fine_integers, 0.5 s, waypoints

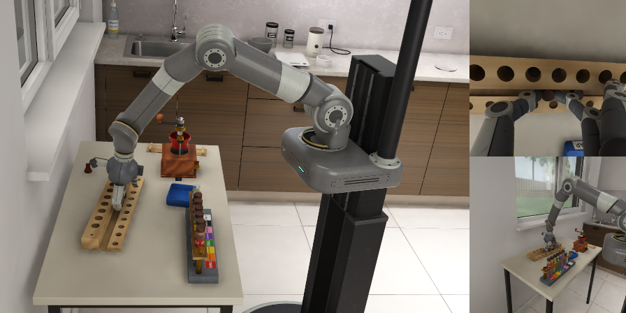R 632 -239 38, 6 -13 -99, -35 -93 10, 20, tips 0 -22 176, 30 109 169, 0 21 178, -30 112 167. Base. Camera 887 1380 1059, -33 -83 -45, -94 33 9
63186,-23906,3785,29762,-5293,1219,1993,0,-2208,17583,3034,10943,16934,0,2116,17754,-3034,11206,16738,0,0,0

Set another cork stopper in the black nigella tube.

61233,-22517,9364,30113,-3162,1358,532,0,-1717,17428,3034,10882,16941,0,1330,17506,-3034,10709,17052,15,-1,2
